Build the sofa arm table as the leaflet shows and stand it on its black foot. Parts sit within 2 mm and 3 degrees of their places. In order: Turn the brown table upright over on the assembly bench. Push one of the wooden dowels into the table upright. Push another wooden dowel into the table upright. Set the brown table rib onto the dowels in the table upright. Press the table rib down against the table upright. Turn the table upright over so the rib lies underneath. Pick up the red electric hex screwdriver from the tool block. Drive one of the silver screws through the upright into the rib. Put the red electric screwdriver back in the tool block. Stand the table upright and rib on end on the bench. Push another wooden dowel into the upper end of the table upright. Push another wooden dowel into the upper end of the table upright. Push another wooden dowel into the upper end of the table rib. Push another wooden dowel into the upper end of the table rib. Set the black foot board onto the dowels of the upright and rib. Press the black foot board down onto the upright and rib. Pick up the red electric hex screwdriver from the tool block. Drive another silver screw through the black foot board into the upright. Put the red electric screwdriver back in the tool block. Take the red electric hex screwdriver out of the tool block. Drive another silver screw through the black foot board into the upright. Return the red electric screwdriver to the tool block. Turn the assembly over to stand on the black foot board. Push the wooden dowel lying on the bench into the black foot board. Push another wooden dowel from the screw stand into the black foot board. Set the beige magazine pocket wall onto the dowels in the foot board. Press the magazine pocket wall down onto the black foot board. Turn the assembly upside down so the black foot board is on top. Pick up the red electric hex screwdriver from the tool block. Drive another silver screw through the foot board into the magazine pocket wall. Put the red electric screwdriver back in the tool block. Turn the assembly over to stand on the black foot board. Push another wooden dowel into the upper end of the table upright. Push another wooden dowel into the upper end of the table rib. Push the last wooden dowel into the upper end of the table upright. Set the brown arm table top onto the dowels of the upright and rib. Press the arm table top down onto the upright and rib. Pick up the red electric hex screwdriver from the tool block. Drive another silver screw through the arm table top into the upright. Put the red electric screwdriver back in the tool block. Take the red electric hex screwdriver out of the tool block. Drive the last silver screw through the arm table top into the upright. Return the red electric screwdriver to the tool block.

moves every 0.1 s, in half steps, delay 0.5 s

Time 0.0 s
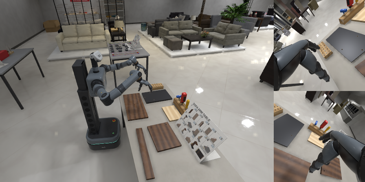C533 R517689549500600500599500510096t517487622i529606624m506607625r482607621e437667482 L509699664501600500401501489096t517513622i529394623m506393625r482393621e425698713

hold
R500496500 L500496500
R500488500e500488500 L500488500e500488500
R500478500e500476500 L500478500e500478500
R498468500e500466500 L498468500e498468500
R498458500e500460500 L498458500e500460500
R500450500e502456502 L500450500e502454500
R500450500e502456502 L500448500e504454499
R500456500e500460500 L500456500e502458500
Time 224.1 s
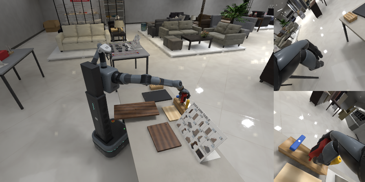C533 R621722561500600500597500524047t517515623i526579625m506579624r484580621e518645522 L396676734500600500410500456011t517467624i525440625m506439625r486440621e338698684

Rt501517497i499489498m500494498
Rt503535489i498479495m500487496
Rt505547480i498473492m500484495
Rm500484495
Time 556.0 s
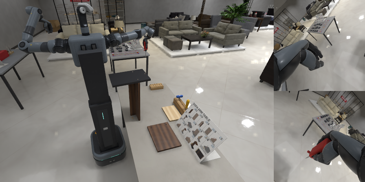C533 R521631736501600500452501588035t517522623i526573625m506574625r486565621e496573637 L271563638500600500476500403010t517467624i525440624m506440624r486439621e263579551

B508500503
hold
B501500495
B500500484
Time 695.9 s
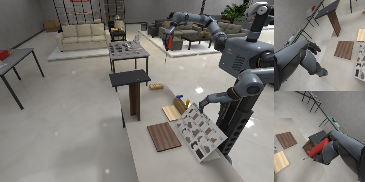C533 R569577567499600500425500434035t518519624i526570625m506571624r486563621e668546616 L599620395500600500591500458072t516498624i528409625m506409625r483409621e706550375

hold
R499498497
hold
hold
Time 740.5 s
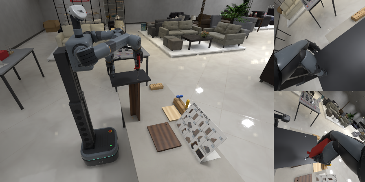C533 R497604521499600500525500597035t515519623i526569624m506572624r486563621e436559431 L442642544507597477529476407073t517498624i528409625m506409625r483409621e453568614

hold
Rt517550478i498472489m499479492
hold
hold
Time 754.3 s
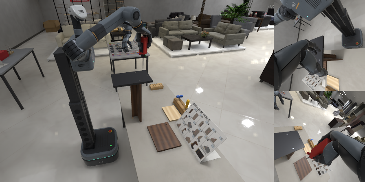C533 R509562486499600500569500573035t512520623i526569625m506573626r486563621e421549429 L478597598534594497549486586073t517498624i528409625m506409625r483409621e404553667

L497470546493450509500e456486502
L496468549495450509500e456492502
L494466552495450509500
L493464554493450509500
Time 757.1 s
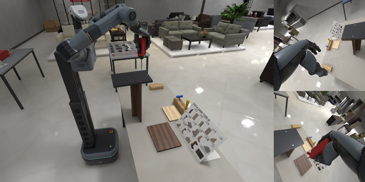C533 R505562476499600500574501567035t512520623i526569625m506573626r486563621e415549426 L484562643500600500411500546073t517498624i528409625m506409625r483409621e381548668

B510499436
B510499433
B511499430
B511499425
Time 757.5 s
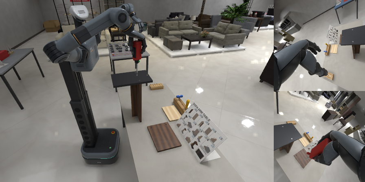C533 R496562455500600500584500554035t512520623i526569625m506573626r486563621e397549421 L502563624500600500420500560073t517498624i528409625m506409625r483409621e406548665

R497496500 L499498499 B511499422
B512499420
B513499419
R498498499 B513499418
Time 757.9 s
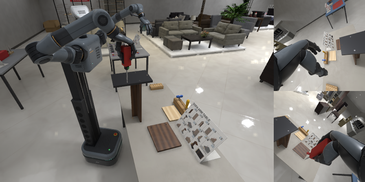C533 R482562435499600500592501539035t512520623i526569625m506573626r486563621e382549418 L518563600500600500432500573073t517498624i528409625m506409625r483409621e427548659

B513499417
B513499415
B512499415
B512499416
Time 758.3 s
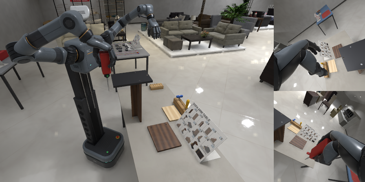C533 R455562409499600500599500512035t512520623i526569625m506573626r486563621e351549421 L534562558500600500454500589073t517498624i528409625m506409625r483409621e466548637

B513499417
B513499418
B512499419
B512499421
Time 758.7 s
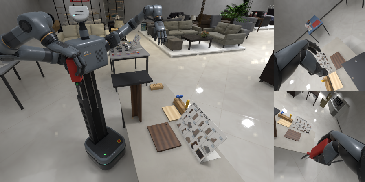C533 R428562394499600500599501490035t512520623i526569625m506573626r486563621e332549428 L539563522500600500475500597073t517498624i528409625m506409625r483409621e486548618

B511499425
B511499428
B511499432
B510499435
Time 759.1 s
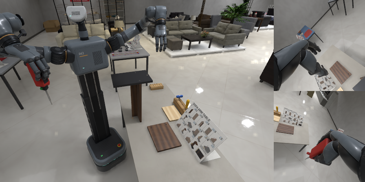C533 R390562385500600501593500462035t512520623i526569625m506573626r486563621e305549446 L532562476500600500503500600073t517498624i528409625m506409625r483409621e511548579

B509499439
L503500503 B508499444
B508499449
B507499454
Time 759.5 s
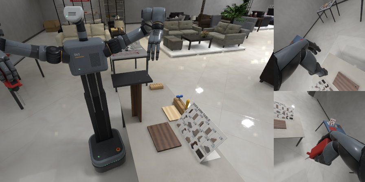C533 R359562385500600501582500443035t512520623i526569625m506573626r486563621e290549464 L517562442500600500526500597073t517498624i528409625m506409625r483409621e520548547

R503496503 B506499459
L502500504 B505499464
B505499471
B504499477
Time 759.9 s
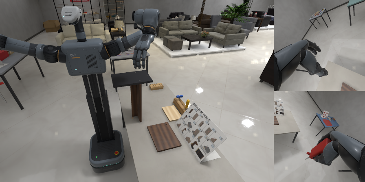C533 R335562390500600501570500429035t512520623i526569625m506573626r486563621e281549480 L502562419500600500542500591073t517498624i528409625m506409625r483409621e522548521

R503498501t509548478i498471488m500481493 B503499483
R504498500 L505500504 B501499488
hold
B503499501
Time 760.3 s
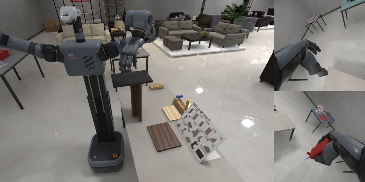C533 R321562396500600501562500422035t512520623i526569625m506573626r486563621e277549490 L489562405500600500552500585073t517498624i528409625m506409625r483409621e521548505

B510499509
L501500497 B518500520
L501502490 B526500532
B533501542
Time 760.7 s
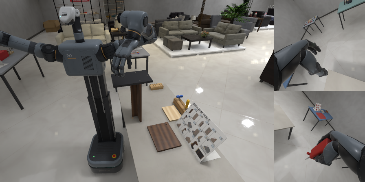C533 R316563397500600501559501419035t510520623i526569625m506574626r486564621e276549494 L485563401500600500555500583073t517498624i528409625m506409625r483409621e521548500

R508502486 L507506489 B541502550
R509500491500498500500 B548502557
R508496498 B554503561
B558504567
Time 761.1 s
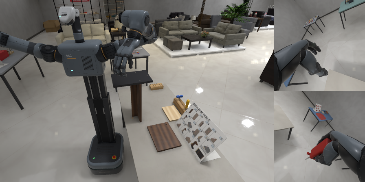C533 R319562392500600500561500421035t510520623i526569625m506574626r486564621e276549488 L488562400501600500553500585073t517498624i528409625m506409625r483409621e521548498

L504500500 B562505572
B564505571
B567506571
Rt512548479m500480493 B567506572
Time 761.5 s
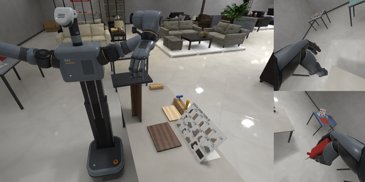C533 R340562362500600500572500430035t510520623i526569625m506574626r486564621e283549455 L506562393500600500541500591073t517498624i528409625m506409625r483409621e524548496

B566506570
B565505566
B562505561
B559505558
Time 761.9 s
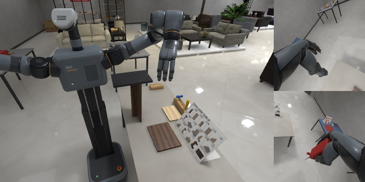C533 R377562326500600500585500447035t510520623i526569625m506574626r486564621e302549407 L533562391501600500521500598073t517498624i528409625m506409625r483409621e530548496

B553504553
B548504546
L495498505 B542503539
B534502532
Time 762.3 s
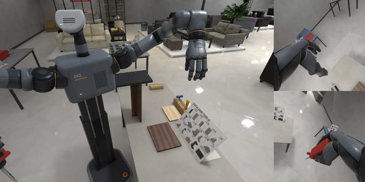C533 R424563297500600501594500466035t511520623i526569625m506573626r486564621e332549360 L562563394500600500500500600073t517498624i528409625m506409625r483409621e536548496

R490494506 B526502524
B518502517
R488494507498502499500 L491496504 B510502508
hold
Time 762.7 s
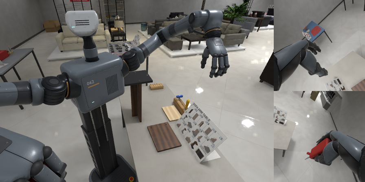C533 R464563281500600501598500483035t511520623i526569625m506573626r486564621e364549327 L584563400500600500483500599073t517498624i528409625m506409625r483409621e541548497

B500501503
B499501510
B500501518
B500501523
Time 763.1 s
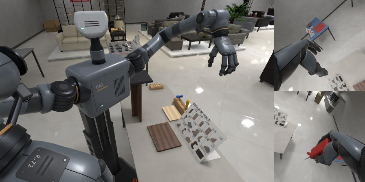C533 R482563277500600500599500490035t511520623i526569625m506573626r486564621e382549313 L593563404500600500476500597073t517498624i528409625m506409625r483409621e543548497

R510500503 L507502504 B500501526
B500501529
B500501534
B500501537
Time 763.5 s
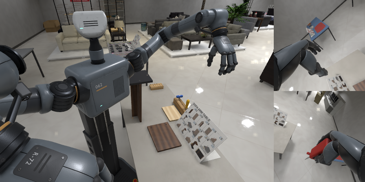C533 R482562277500600500599500490035t511520623i526569625m506573626r486564621e383549312 L592562405500600500475500597073t517498624i528409625m506409625r483409621e544548497

B499501541
R499496502 B499501545
B500502550
R503496504500498500500 L503502504 B500502554
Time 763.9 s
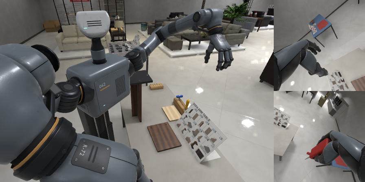C533 R495563281500600500600500498035t511520623i526569625m506573626r486564621e392549308 L594563418500600500467500594073t517498624i528409625m506409625r483409621e538548504

B499502557
L500500504 B499502560
B500502564
R496496502 B499502567
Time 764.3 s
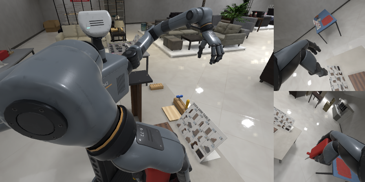C533 R515562290500600500599500513035t511520623i526569625m506573626r486564621e411549300 L592562440500600500453500588073t517498624i528409625m506409625r483409621e523548518

B499502570
B499502573
R500498503 B499502576
B498502577
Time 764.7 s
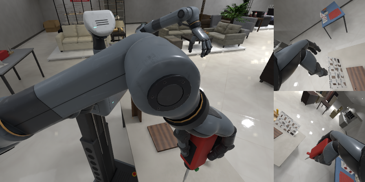C533 R536562303500600500596500530035t511520623i526569625m506573626r486564621e428549297 L588563463500600500440500580073t517498624i528409625m506409625r483409621e509548528

B498502579
B498502582
B498502583
L496500502 B498502585
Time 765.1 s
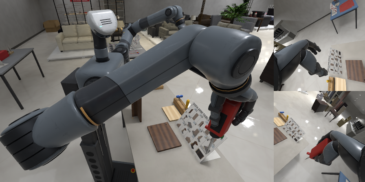C533 R562562329500600500585500552035t511520623i526569625m506573626r486564621e463549297 L573562497500600500422500563073t517498624i528409625m506409625r483409621e478548541

B498503586
B498503587
R499498502 B498503586
B499503587
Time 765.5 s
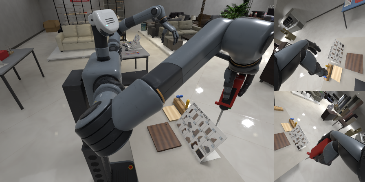C533 R581562360500600500570500571035t511520623i526569625m506573626r486564621e492549305 L551562526500600500409500542073t517498624i528409625m506409625r483409621e448548546

B499503588
B499503586
B499503585
B499503584
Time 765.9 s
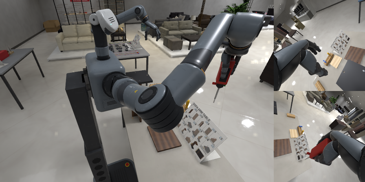C533 R593562398500600500549500587035t511520623i526569625m506573626r486564621e521549321 L520563550500600500401500517073t517498624i528409625m506409625r483409621e416548542

B499503583
B500503582
R499496498 B500503580
B499503577
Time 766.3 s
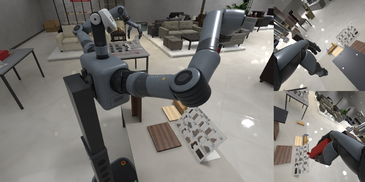C533 R593562437500600500525500597035t511520623i526569625m506573626r486564621e545549345 L484563565500600500400500490073t517498624i528409625m506409625r483409621e385548530

B499503575
B500503573
B500503570
B500503566
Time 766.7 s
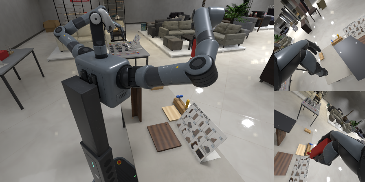C533 R586562469500600500503500600035t511520623i526569625m506573626r486564621e557549365 L451562570500600500405500469073t517498624i528409625m506409625r483409621e365548517

B499503562
R500498497 B499504559
L503498497 B499504556
B498504553
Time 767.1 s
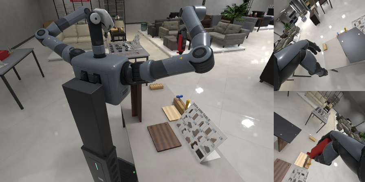C533 R572562500500600500480500598035t511520623i526569625m506573626r486564621e567549392 L417562568500600500415500448073t517498624i528409625m506409625r483409621e346548496

B498504548
B498504545
B497504540
R502498499 L500500500 B497504535
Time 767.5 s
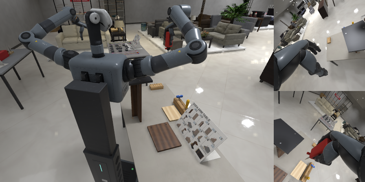C533 R552562526500600500460500592035t511520623i526569625m506573626r486564621e571549423 L387562559500600500427500431073t517498624i528409625m506409625r483409621e331548471

B497504533
B498504529
B498504524
Rt512548479r500499499 L500500500 B498504518
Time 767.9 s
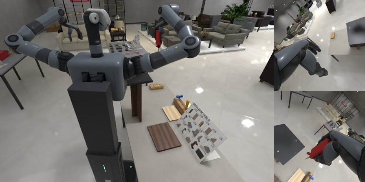C533 R539562538500600500449500586035t511520623i526569625m506573626r486564621e570549437 L371562551500600500436500423073t517498624i528409625m506409625r483409621e326548459

R502498499500502500500 L503500501 B498504512
B498504508
hold
hold
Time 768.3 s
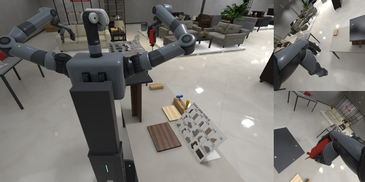C533 R528562546500600500441500581035t511520623i526569625m506573626r486564621e568549449 L359562543500600500444500417073t517498624i528409625m506409625r483409621e323548447

R501496497
hold
hold
hold
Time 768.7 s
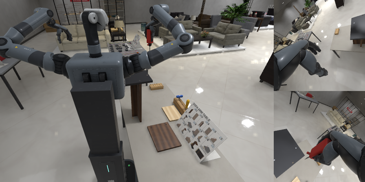C533 R524562549500600500439500579035t513520623i526570625m506573626r486563620e567549453 L355562540500600500447500415073t517498624i528409625m506409625r483409621e322548441

R499498498
hold
hold
R542514501500510500500 B500500500
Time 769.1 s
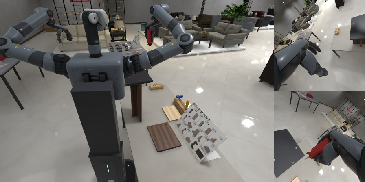C533 R524562548500600500439500579035t514520623i526570625m506573626r486563620e567549453 L355562540500600500447500415073t517498624i528409625m506409625r483409621e322548441

R585532503500520500500t509548479m500481494
R603538505501524502500
R603536505501524502500
R601536503500522500500
R600536504502522499500
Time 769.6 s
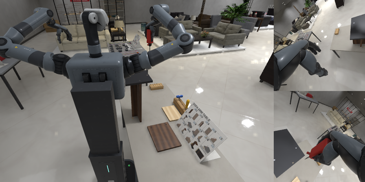C533 R525563549500600500440500580035t514520623i526570625m506573626r486563620e567548451 L355562540500600500447500415073t517498624i528409625m506409625r483409621e322548441

R599536507502524499500
R596536506500524500500
R598538505500524500500
R600538504502524499500
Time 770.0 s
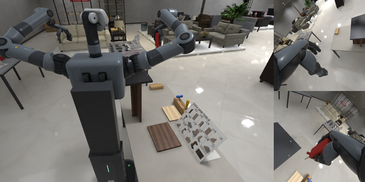C533 R547572550499600500455499589035t513520623i526570625m506573626r486563620e565545443 L356562540500600500447500415073t517498624i528409625m506409625r483409621e322548441

R600538504502522499500
R600538504500522500500
R597538504500524500500t508548479
R596536506500524500500
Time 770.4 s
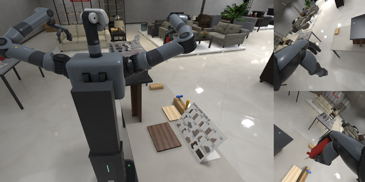C533 R569580552498600500471499596035t513520623i526570625m506573626r486563620e565545442 L355562540500600500447500415073t517498624i528409625m506409625r483409621e322548441

R596538506500524500500
R589536506502522499500
R555520503502514499500
R516504500
